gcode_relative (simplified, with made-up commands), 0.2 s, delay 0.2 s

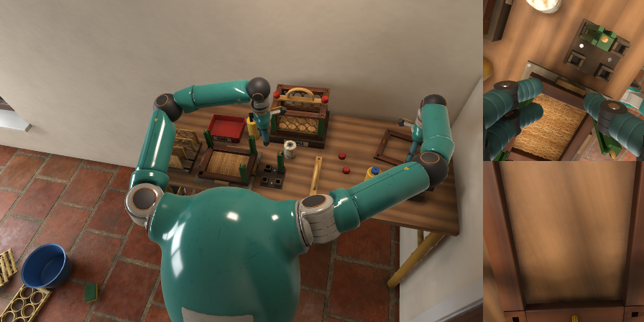R 511 -604 38, -1 0 -100, 91 -41 0, 126, tips 0 -101 126, 12 102 129, -12 102 129. L 436 -57 187, 2 -1 -100, -97 -24 -2, 33, tips 0 25 145, 12 -25 147, -12 -24 146. Base. Camera -303 -187 1106, 56 18 -81, 13 -98 -13

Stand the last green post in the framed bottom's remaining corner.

T2 G91 G1 X-5.0 Y-7.9 Z-16.8 A0.0 B0.3 C-0.1 S33.2
